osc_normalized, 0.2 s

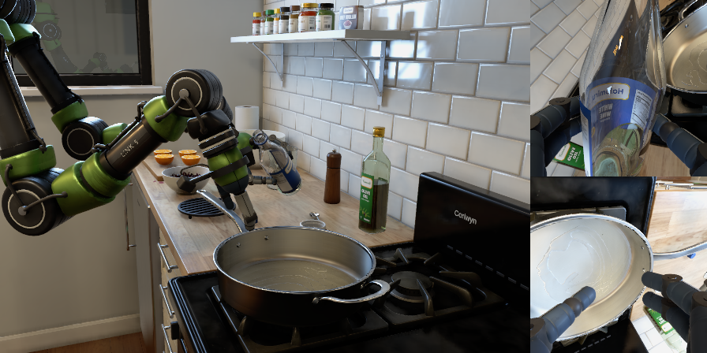R 499 -388 204, 35 42 -84, -13 91 40, 47, tips 0 -32 145, 12 31 146, -12 32 146. L 667 -155 220, 65 -71 -27, -62 -28 -74, 56, tips 0 36 145, 12 -36 146, -12 -37 146. Camera 243 -1172 485, 35 90 -25, 93 -35 1

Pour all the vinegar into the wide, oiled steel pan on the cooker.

[-0.130, -0.208, -0.086, 0.101, -0.005, -0.193, 0.25, 0.000, 0.000, 0.000, 0.000, 0.000, 0.000, 0.000, 0.000, 0.000, -0.028, -0.130, -0.087, 0.157, -0.074, -0.058, 0.35, 0.000, 0.000, 0.000, 0.000, 0.000, 0.000, 0.000, 0.000, 0.000]
